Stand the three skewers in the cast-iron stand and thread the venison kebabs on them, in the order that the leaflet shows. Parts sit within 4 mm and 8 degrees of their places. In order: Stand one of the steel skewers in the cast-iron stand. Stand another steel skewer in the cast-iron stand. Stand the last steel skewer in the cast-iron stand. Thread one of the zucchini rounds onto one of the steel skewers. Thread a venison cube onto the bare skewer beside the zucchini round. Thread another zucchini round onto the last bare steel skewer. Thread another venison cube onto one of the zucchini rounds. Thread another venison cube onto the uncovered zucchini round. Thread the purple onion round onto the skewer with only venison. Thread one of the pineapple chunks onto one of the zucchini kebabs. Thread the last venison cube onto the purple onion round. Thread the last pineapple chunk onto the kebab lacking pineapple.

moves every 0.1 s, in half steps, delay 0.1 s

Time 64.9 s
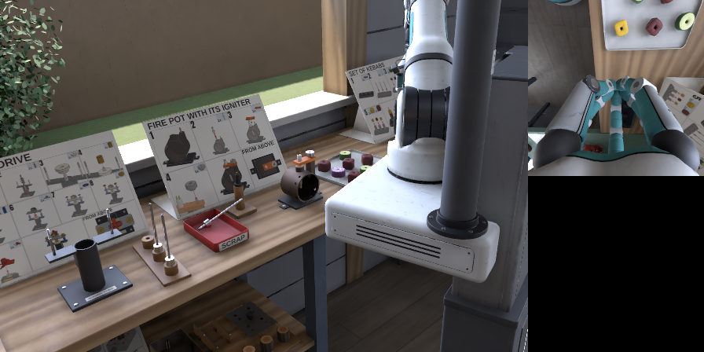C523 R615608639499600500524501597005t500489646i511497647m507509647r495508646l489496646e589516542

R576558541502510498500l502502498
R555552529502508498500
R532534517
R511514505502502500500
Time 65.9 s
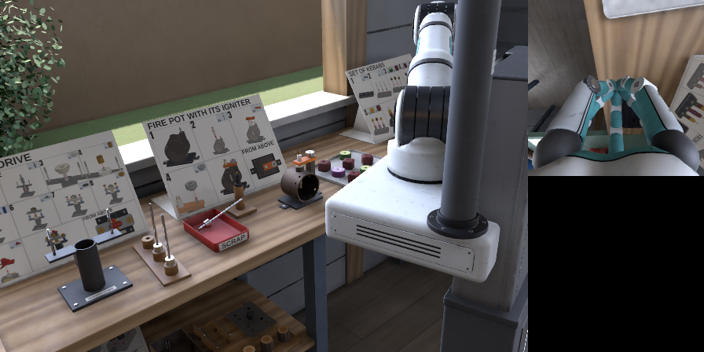C523 R631621648500600500532500595005t500489646i511497646m507509647r495508646l488496646e599539553

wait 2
Ri497502498
Rm497495497
Rt500502499i500501499m497496498r502497498l498500500
Rt500491504i511498503m504505503r495506503l489497504
Rt500465509i547486509m519527508r484523508l457487509
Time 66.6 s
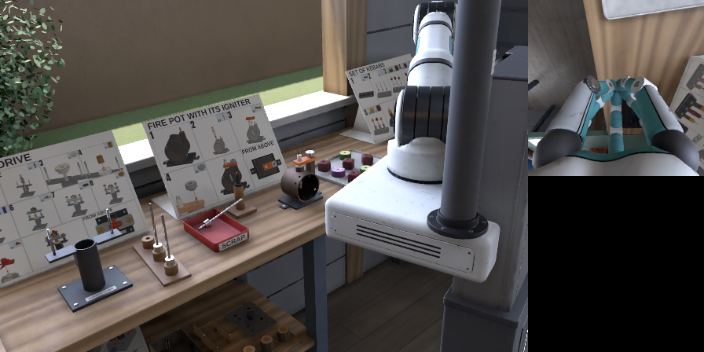C523 R631621648500600500532500595005t500489646i511497646m507509647r495508646l488496646e599538553

Rt500439506i581475497m534547505r467546507l423476499
Rt500436497i586472480m537552499r461554499l414472481
Rt500456493i559480475m527537495r470541495l441481477
Rt500479494
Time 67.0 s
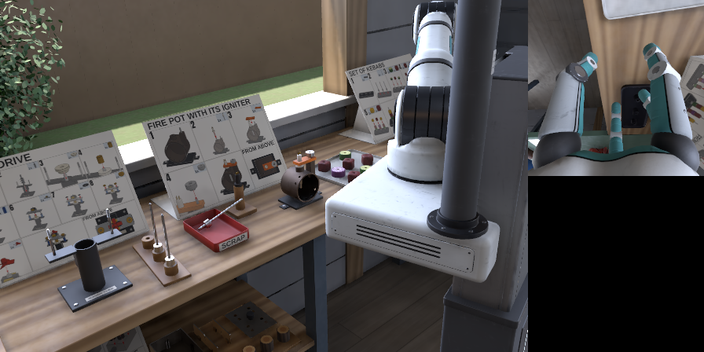C523 R631621648500600500532500595107t500433654i582475650m536548654r467546655l419475650e599538553

Rt500490496i513495489m508512494r491513494l492497493
Rm505507496
R496496496t500501499m502504498r498503498l491496492
R481490488506498497500t500506500i501499499m498498499r501498499
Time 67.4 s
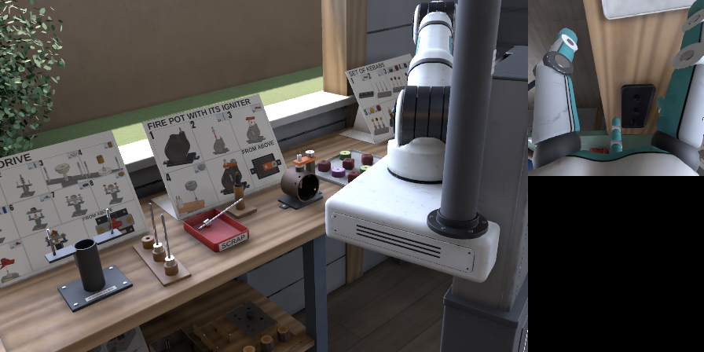C523 R631621648500600500532500595158t500410647i612464630m551570648r449571647l396467637e599538553

R464484478514496495500t500509500m496494500r504494500
R449478469518494494500t500510500m494492500r505492500l497499497
R440480464519494494500t500510500m494492500r506492500
R436482460521494494500t500508500m494492500r506491500
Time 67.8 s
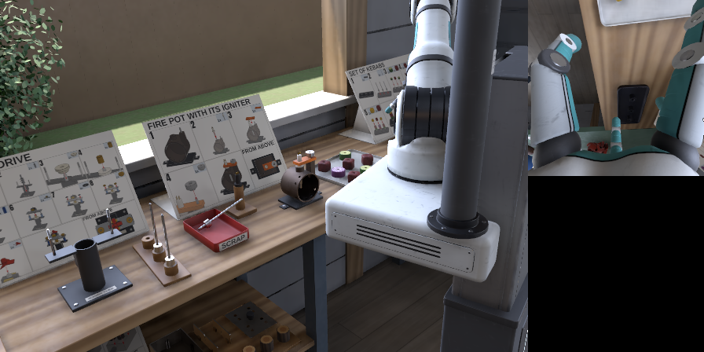C523 R624619644503600509529491595146t500419647i613463629m548565647r452566647l387464630e594523546

R429480457523492494500t500505499m494492499r506491499
R419480452527490493500t500505500m494492500r506491500
R410482447529488493500t500505500m494492500r507491500
R402484442532486495500t500507500m494491500r507491500
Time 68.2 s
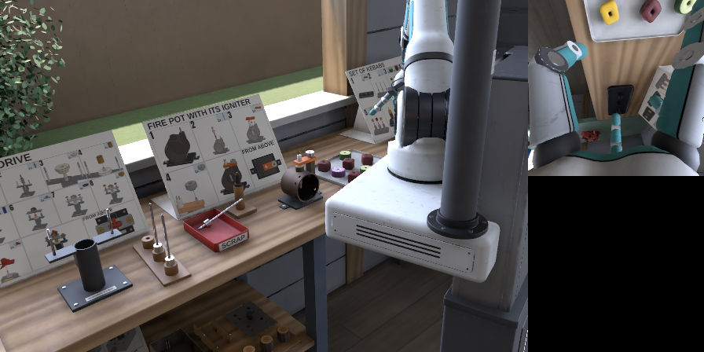C523 R608615636507596528522471593123t500428647i613463629m540556647r460555646l387464629e585504532

R397484440532486497500t500508500m493491500r507491500
R395484438524484500500t500508500m493491500r507491500
R393486440512482503500t500508500m493491500r507491500
R396488442500482504500t500508500m493491500r507490499
